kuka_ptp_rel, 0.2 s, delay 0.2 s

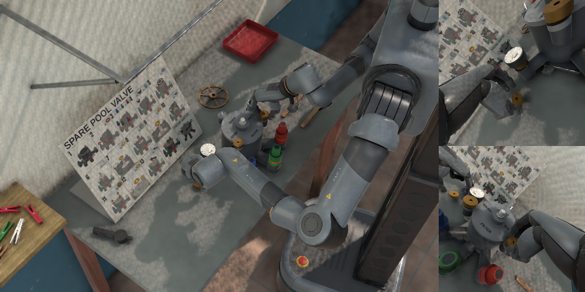R joints 9 18 -66 118 -20 -93 71, 387 28 134, 0 1 -100, 100 -5 0, 20, tips 14 28 123, 25 63 124, 6 66 124, -14 43 57. L joints 6 55 -34 104 56 -40 -11, 507 262 37, 0 -1 -100, -76 65 0, 44, tips 17 -16 123, 26 -77 125, 6 -77 125, -13 -41 66. Torso joints 770. Camera 127 1063 1407, 22 -55 -80, -93 -37 0

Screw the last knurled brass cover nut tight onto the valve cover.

R: PTP_REL {A1 0.10, A2 -0.14, A3 0.02, A4 -0.17, A5 0.06, A6 -0.04, A7 -0.02}
R: GRIP(26.2)
R: SET_thumb({thumb_x -0.6, thumb_y -2.1, thumb_z -0.5})
R: SET_index({index_x 0.1, index_y 1.9, index_z 0.4})
R: SET_middle({middle_x 0.0, middle_y 2.5, middle_z 0.1})
L: PTP_REL {A1 0.23, A2 -0.57, A3 -0.41, A4 -1.19, A5 0.26, A6 0.56, A7 -0.78}
L: GRIP(31.2)
L: SET_thumb({thumb_x 0.0, thumb_y -1.5, thumb_z 0.0})
L: SET_index({index_x -0.3, index_y 2.7, index_z 0.0})
L: SET_middle({middle_x 0.0, middle_y 3.1, middle_z 0.0})
